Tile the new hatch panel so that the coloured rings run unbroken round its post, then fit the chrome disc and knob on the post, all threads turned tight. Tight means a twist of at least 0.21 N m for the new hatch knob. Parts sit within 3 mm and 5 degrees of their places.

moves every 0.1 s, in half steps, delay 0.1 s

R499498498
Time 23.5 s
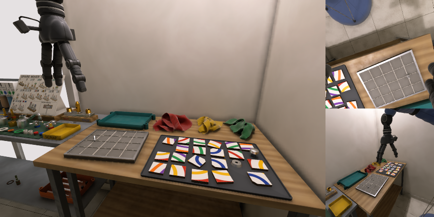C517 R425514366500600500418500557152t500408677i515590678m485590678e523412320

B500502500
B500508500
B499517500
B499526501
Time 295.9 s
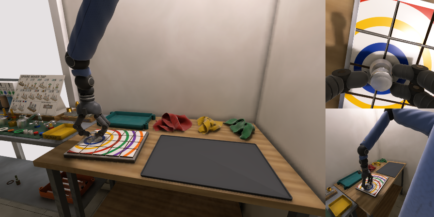C517 R412585418500600500600500503030t500473658i515526660m485526660e476424370

R498498501500508500500i500495500m500495500
R498498501500506500500t500498500i500501500m500495500
R498498499499506498500i500501500m500499500
R498498499499508498500t500503499i500497499m500498499
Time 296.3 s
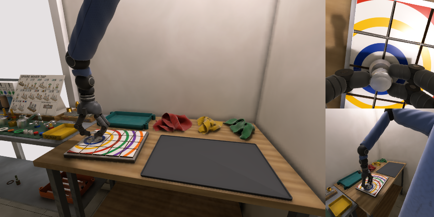C517 R412585418500600500600500499024t500475658i515522660m485521660e476424371

R496498501500522500500t500508497i500492497m500495497
R496498501500540500500t500506498i500494498m500496498
R498498501500562500500t500505498i500494498m500495498
R498498501500584500500t500506497i500494497m500494497
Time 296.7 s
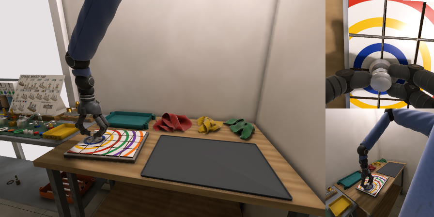C517 R412585419500600499597500477022t500477658i515521660m485520660e479427370

R498498501500594500500t500507496i500493497m500493497e523532501
R498498499500598500500t500509495i500492496m500492496
R498498499499598498500t500510495i500491496
R499498498499598498500m500492496e525532499
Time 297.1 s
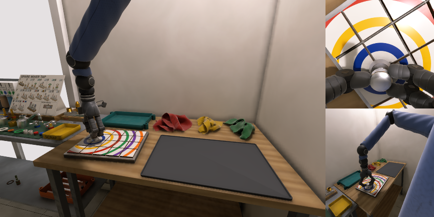C517 R412585419499600500560500420020t500477658i515520659m485519659e485434370

R499498498500598500500t500512494i500489495m500490496
R499498498500598500500e522532497
R499498498500598500500
R498498499499594498500
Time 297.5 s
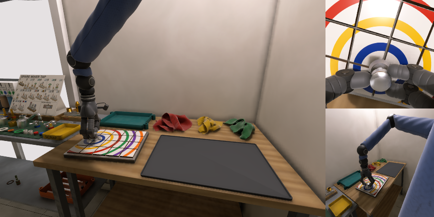C517 R412585419499600500491500400020t500477658i515520659m485519659e490440369

R499498496499582498500e518526499
R499498496500562500500
R497498497500536500500
hold
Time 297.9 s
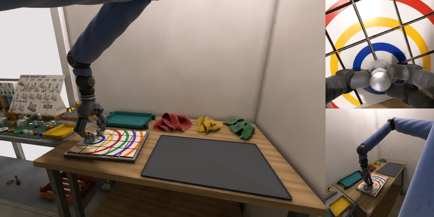C517 R413585419500600500441500419019t500477658i515520659m485518659e493444369

hold
R497498497500512500500
R497498497500526500500
R497498497500530500500
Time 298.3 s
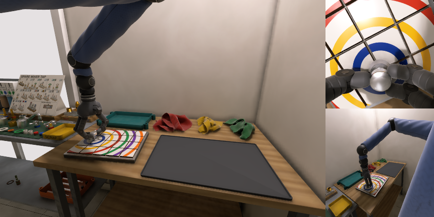C517 R413585419499600500433500425019t500477658i515520659m485518659e493446369

R497498497499530498500e502506501
R497498497499532498500
R497498497500532500500
R497498497500532500500
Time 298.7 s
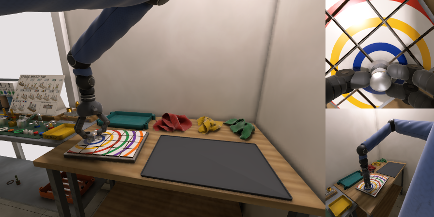C517 R413585419500600500418500443019t500477658i515520659m485518659e494447369

R497498497500532500500
R497498497500532500500e506508498
R497498497500532500500
R497498497500532500500
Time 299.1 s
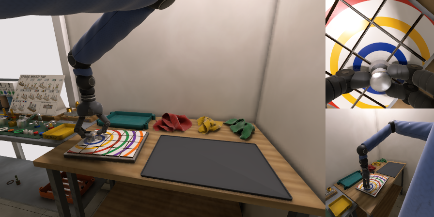C517 R413585419500600500407500464020t500477658i515520659m485519659e495449369

R497498497500532500500
R497498497500532500500
R497498497500532500500
R497498497500534500500
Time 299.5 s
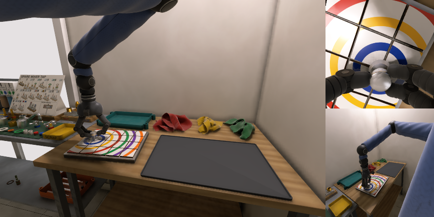C517 R413585419499600500401499488019t500477658i515520659m485519659e497452369

R497498497500532500500e504506499
R497498497500524500500
R496498499499516498500
R496500499500512500500
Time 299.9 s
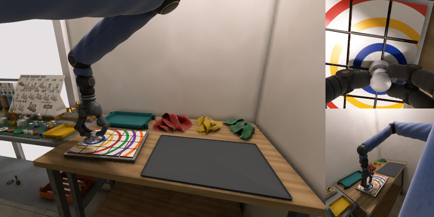C517 R413585418499600500400499507019t500477658i515519659m485520659e497452369

R496500499500512500500
R498498499500512500500
R498498499500512500500
R498500499500512500500t500513494i500492497m500490496
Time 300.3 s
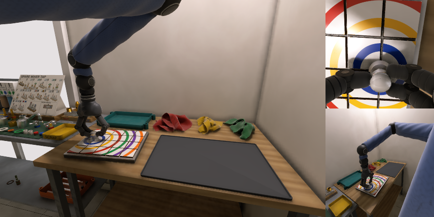C517 R413585418499600500401499515019t500477658i515518659m485520659e498453368

R496500499499512498500
R496498499499512498500
R496500499500512500500
R498500499500512500500
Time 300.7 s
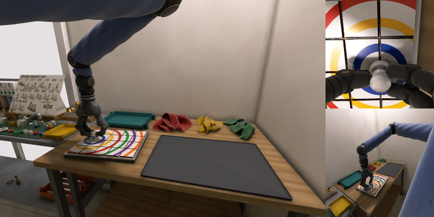C517 R413585418500600500403500523019t500477658i515518659m485520660e498454368

R498500499500512500500
R496500501500512500500
R496500501500512500500
R496500501500514500500
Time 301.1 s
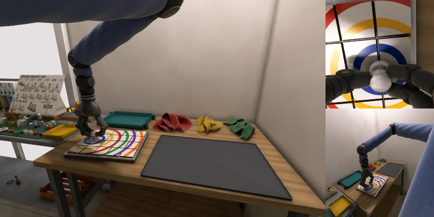C517 R413585418499600500405499530019t500477658i515518659m485520660e498455368

R498498499500498500500
hold
hold
hold
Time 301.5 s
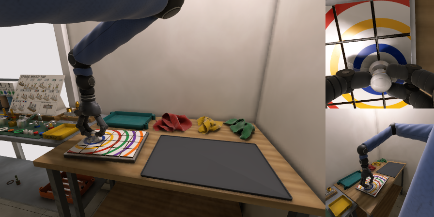C517 R413585418499600500405499530019t500477658i515518660m485520660e499455368

hold
R498498501499502498500t500510495i500493497m500491496
Rt500504498i500497499m500496499
Rt500499500i500501500m500501500
R498496501t500498500i500502500m500502500
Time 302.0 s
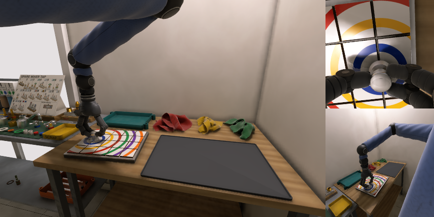C517 R413585418500600500405500531020t500477658i515518660m485520660e498455368

Rt500497500i500503500m500503500
R498496499t500496500i500504500m500504500
R498488499t500489501i500513500m500512500
R498476499t500487506i500522510m500518510
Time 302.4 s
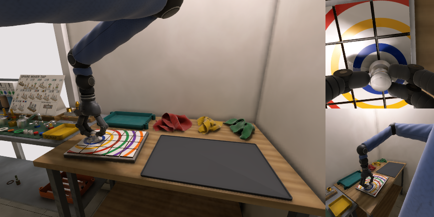C517 R413585418500600500405500531028t500473658i515523660m485524660e498454368

R496460499t500485515i500518515m500516515
R497448497499496498500t500489514i500510512m500509512
R497432482499482498500t500493510i500503506m500503506e504448478
R496418468500468500500i500503503m500503503e508432464
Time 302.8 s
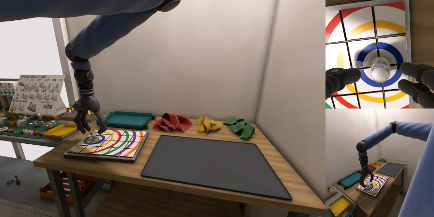C517 R413576417500600500404500528064t500456672i515543674m485542674e498446365

R495408457500458500500t500498501
R497406455500456500500t500500499
R496414459498460501500t500499500
R496422466498462501500
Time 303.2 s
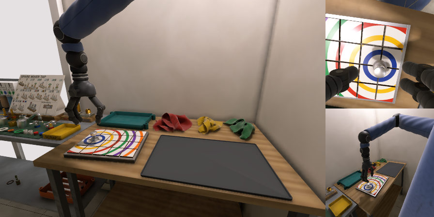C517 R413557409500600501400500499069t500454675i515546676m485545676e500432356

R496440472498470499500e503456468
R496460480498482499500e501466477
R497478490498490501500e502486487
Re503498495
